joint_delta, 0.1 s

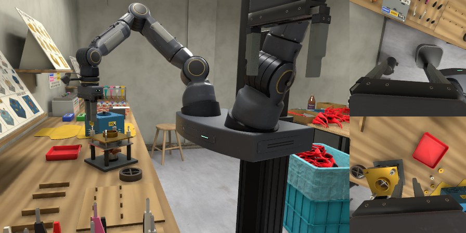R joints 23 37 25 99 -44 55 9, 478 -252 158, 0 0 -100, 31 -95 0, 26. L joints 4 -6 -25 102 -21 75 -24, 299 439 343, 0 0 -100, 0 -100 0, 110. Torso joints 582. Base. Camera 654 744 337, -46 -87 -17, -88 47 2

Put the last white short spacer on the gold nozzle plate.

R553513478503484459451500 B500500500
